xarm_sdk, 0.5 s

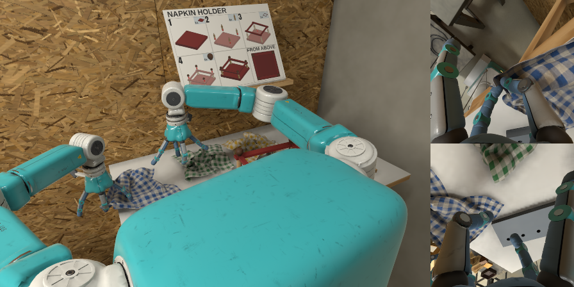R 500 -72 138, 0 0 -100, -99 11 0, 38, tips 0 -26 123, 93 0 111, 0 26 123, -91 0 113. L 529 185 39, -1 0 -100, 99 -11 -1, 0, tips 0 6 123, 76 0 122, 0 -7 123, -75 0 122. Base. Camera -210 213 603, 75 -45 -49, -53 -85 -4
right.set_servo_cartesian([499.6, -72.5, 138.2, 179.8, 0.1, -96.1])
right.set_gripper_position(259)
right.move_thumb(0.0, -25.8, 123.5)
right.move_index(92.9, 0.0, 111.5)
right.move_middle(0.0, 26.0, 123.2)
right.move_ring(-90.7, 0.0, 113.3)
left.set_servo_cartesian([529.0, 185.0, 39.2, -179.5, 0.0, 83.8])
left.set_gripper_position(0)
left.move_thumb(0.0, 5.8, 123.2)
left.move_index(75.8, 0.0, 121.7)
left.move_middle(0.0, -7.2, 123.3)
left.move_ring(-75.3, 0.0, 121.6)
base.move(0.0, 0.0, 0.0)

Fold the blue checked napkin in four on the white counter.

right.set_servo_cartesian([501.9, -66.7, 118.1, 179.7, 0.1, -95.1])
right.set_gripper_position(261)
right.move_thumb(0.0, -25.7, 123.5)
right.move_index(95.9, 0.0, 108.5)
right.move_middle(0.0, 26.4, 123.3)
right.move_ring(-94.0, 0.0, 110.3)
left.set_servo_cartesian([529.0, 184.9, 39.7, -179.5, 0.0, 83.9])
left.move_thumb(0.0, -30.9, 85.7)
left.move_index(76.2, 0.0, 121.7)
left.move_middle(0.0, 36.1, 64.7)
left.move_ring(-75.4, 0.0, 121.5)
